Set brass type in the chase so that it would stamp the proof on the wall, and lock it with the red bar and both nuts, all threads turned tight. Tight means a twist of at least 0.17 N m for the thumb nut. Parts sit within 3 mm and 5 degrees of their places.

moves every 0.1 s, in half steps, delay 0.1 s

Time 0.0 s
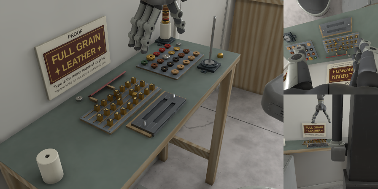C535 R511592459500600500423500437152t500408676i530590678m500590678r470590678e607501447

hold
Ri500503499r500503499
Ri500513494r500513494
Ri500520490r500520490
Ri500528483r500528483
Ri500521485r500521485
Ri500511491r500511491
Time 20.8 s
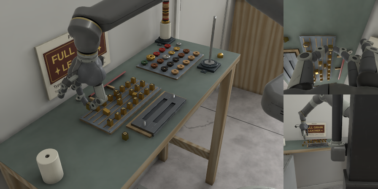C535 R451642442487599509419484557011t500481675i530598675m500516677r470597675e552539438

R500508500
R500504500501500502500
hold
R502500499
hold
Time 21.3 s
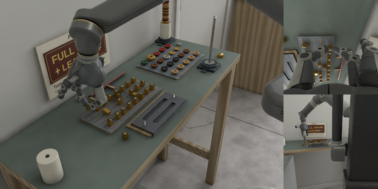C535 R450643442486599510420483557011t500481675i530598675m500516677r470596676e552539438

hold
R503508503479498511500
R505516507461498521500
R505516513470500517500
R502514504486500508500
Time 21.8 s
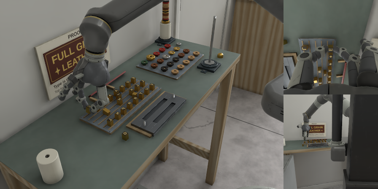C535 R451646443476597492421486559011t500481675i530598675m500516677r470596676e556536449

R500514494
R500510500
R502504506
hold
hold
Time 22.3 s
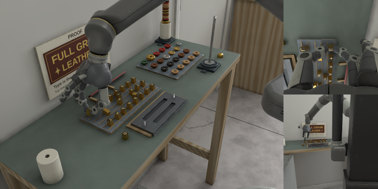C535 R451648442476596490421486559011t500481675i530598675m500516677r470596676e556537450

hold
hold
hold
R498502496512500493500
R496504495524502485500
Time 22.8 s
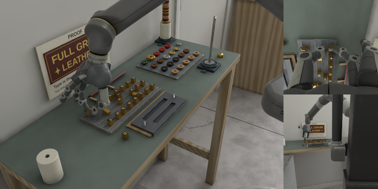C535 R451649442478597493420486559011t500481675i530598675m500516677r470596676e555537448

R493504490526502485500
R495504493523502488500
R500502500515502494500
R502504499
R500502500502500499500
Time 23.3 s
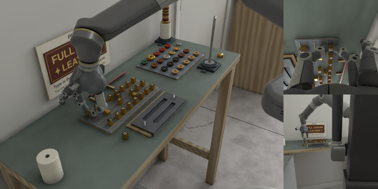C535 R450650441486599509420483558011t500481675i530598675m500516677r470596676e550542438

hold
hold
hold
R500500500t500504499m500493498
Rt500501500m500499500
Rt500499500m500501500
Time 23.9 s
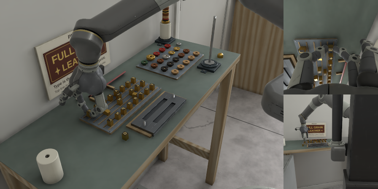C535 R450650441487599510420483557012t500481676i530598675m500516678r470596676e550543437

Rt500497500m500503500
hold
hold
hold
hold
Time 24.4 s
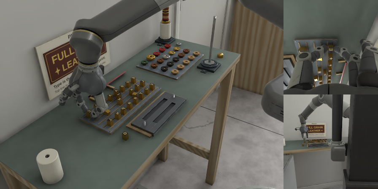C535 R450650441486599510420483557018t500478676i530598675m500519678r470596676e550543437

R502494499
R502486499
R500478500
R501476502
R501476502500496500500i500512493r500513493
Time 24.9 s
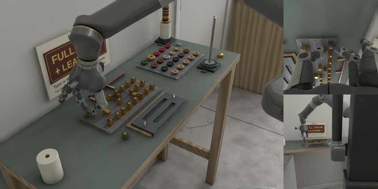C535 R450646441486599510420483557018t500478676i530598675m500519678r470596676e551541437

R503480501499492498500i500516490m500501500r500517491
R507484501498478494500t500499500i500516490r500516490
R512490503497460493500i500515489r500515489
R518492506496446491500i500511491m500501500r500513490
R520496507495436489500i500508493r500509493
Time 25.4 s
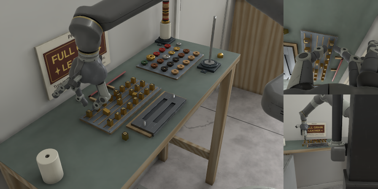C535 R453642442489599504406489532020t500477676i530620661m500520678r470619661e553539442

R520500507497434488500r500505496
R520502507500434489500
R521500504501432491500
R521498504501432493500r500501499
R521500504502434495500
